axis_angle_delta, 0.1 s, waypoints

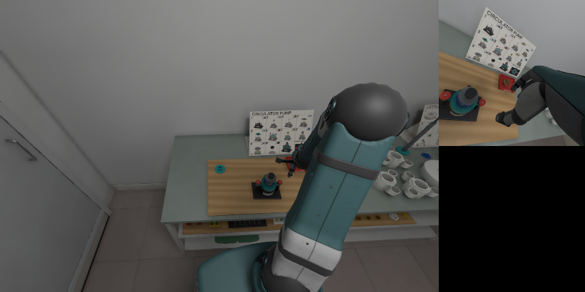R 453 -259 1048, 1 0 -100, 81 -58 1, 39, tips 15 10 124, 15 84 125, 6 44 74. Camera 18 158 1739, 67 -12 -73, -18 -98 0

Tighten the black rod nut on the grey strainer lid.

position: -1.5 -1.5 0.1; rotation: -0.05 0.20 0.98 1.5; thumb: 0.0 0.0 0.0; index: 0.0 0.0 0.0; middle: 0.1 0.0 0.1
